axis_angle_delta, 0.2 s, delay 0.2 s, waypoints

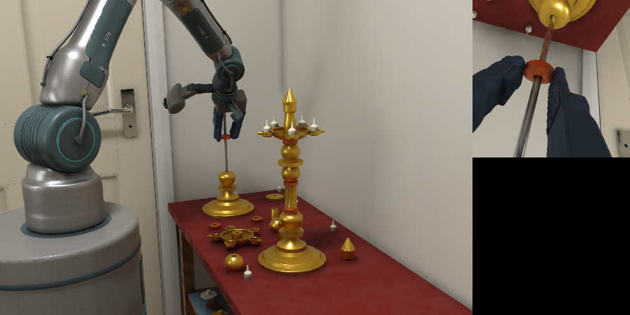R 504 376 228, 7 53 -84, -99 14 0, 31. Base. Camera -44 -1100 520, 36 90 -22, 92 -38 -3

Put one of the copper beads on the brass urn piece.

position: 0.0 0.0 -8.4; rotation: 0.99 0.10 0.05 1.9; gripper: 2.3
base: 0.0 0.0 0.0
